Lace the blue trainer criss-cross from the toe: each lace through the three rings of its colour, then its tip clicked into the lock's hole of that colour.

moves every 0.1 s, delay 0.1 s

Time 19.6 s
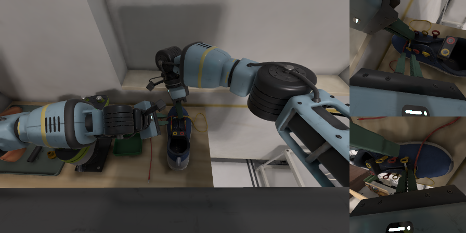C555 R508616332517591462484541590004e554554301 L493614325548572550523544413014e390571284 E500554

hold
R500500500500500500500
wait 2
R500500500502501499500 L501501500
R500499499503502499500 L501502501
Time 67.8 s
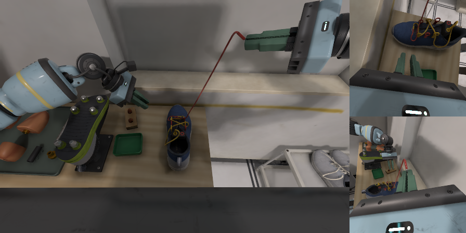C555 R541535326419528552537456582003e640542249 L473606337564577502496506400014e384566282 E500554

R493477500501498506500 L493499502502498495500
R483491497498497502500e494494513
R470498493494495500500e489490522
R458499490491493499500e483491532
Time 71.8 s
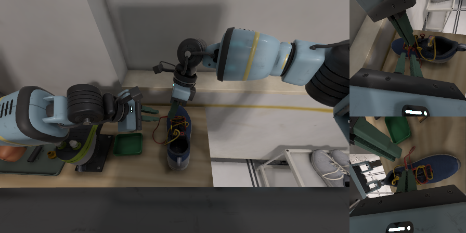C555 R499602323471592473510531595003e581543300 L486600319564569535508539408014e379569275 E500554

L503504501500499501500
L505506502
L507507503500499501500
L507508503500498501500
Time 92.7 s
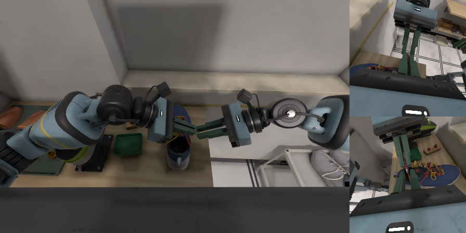C555 R519595301412546503503499600014e633556262 L515592300585553499498500400004e397585281 E500554

R507496500
R513493500 L500501500500500502500
R519490500 L499502501500500506500
R520491500 L499503502500500510500
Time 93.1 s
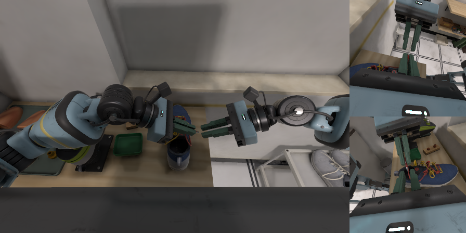C555 R524592301412547503503499600014e636555257 L515592300583556498498500400004e398584282 E500554

R516492500 L498505503500500514500e510482518
R509495500e504494494 L497506505500500516500
L495506505501500517500
L496505504501500518500
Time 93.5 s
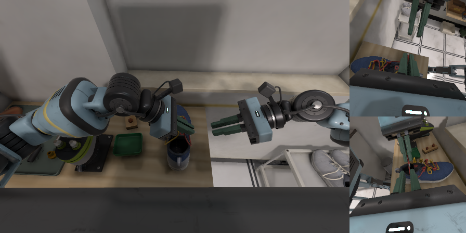C555 R529589301411546503503499600014e638553253 L513594301568573499498501400004e403576290 E500554

L496505504500499518500
R501500500 L496505504500499517500
L496505505500500517500
L496505504500500517500
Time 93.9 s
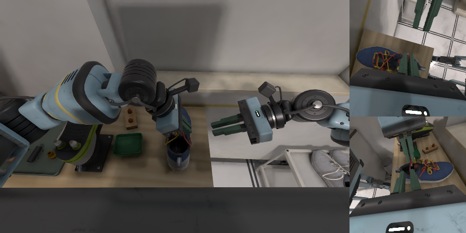C555 R529589301411546503503499600014e638553253 L511597303547588500498501400004e412568296 E500554

L495505504500500517500
L495504504500500517500
L496504504500500517500
L496504503500500517500
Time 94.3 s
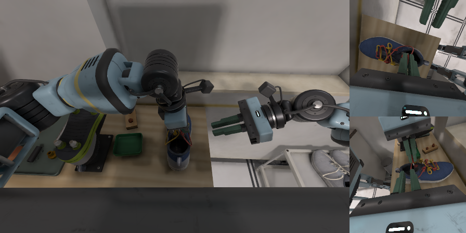C555 R529589301411546503503499600014e638553253 L510599305523597500498501400004e422561301 E500554

L495503503500500517500
L495504503500500516500
L496505503500500513500
L498507503500500508500
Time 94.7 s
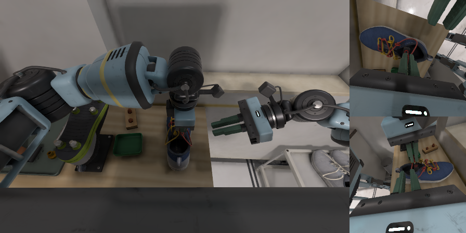C555 R529589301411546503503499600014e638553253 L507601307499600500498500400004e432556303 E500554

L499507502
L500506500500500501500
hold
hold
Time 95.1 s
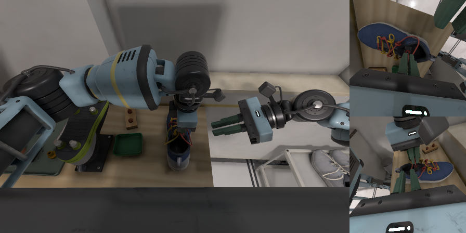C555 R529589301411546503503499600014e638553253 L507603307496600501498500400004e433556303 E500554

hold
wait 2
L500501501500499500500
L500502501
L500502501499500501500
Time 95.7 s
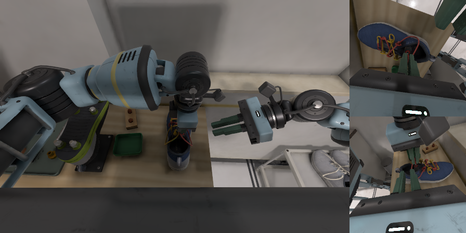C555 R529589301411546503503499600014e638553253 L507603307496600501499500400004e433556303 E500554

L500502501
L500503500
L500505500
L500506500
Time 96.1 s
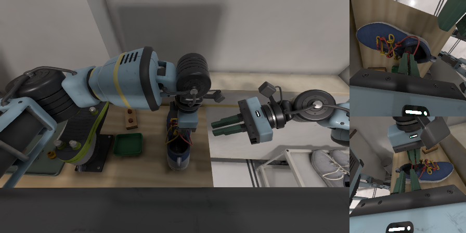C555 R529589301411546503503499600014e638553253 L507605307495600500499500400004e434557303 E500554

L500507500
L500508500
L500509500
L500510500
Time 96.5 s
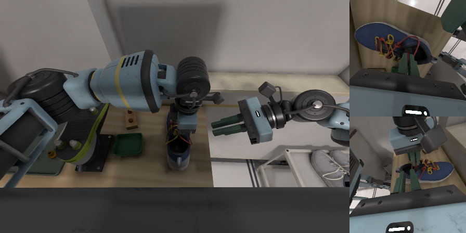C554 R529589301411546503503499600014e638553253 L507606308495600500499500400004e434558303 E500554

L500512500
L499512500
hold
hold
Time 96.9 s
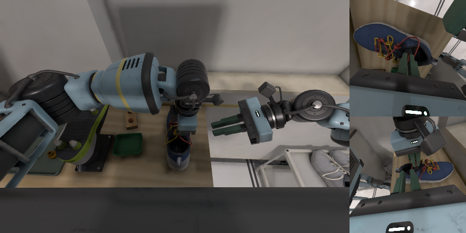C554 R529589301411546503503499600014e638553253 L508607307496600500499500400004e433559303 E500554

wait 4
R500500502
hold
hold
hold
L499504500
L499501500
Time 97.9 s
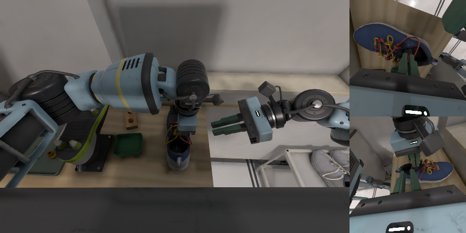C554 R529589301411546503503499600014e638553253 L508607307496600500499500400004e433559303 E500554

L499500500
L499500500500500500510
L499500500500499500508
hold
